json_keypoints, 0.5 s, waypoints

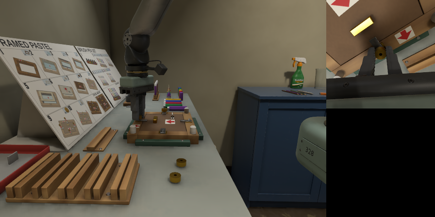R 483 -304 45, 0 0 -100, 48 88 0, 18. Base. Camera 392 326 219, 2 -97 -23, -100 -2 0
{"arm": {"points": [482.9, -304.2, 165.0, 474.1, -320.8, 45.0, 492.5, -287.0, 45.1]}, "base": [0.0, 0.0, 0.000]}

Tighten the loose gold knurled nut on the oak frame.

{"arm": {"points": [483.5, -303.6, 164.9, 473.0, -302.7, 45.0, 493.3, -304.6, 44.9]}, "base": [0.0, 0.1, 0.000]}
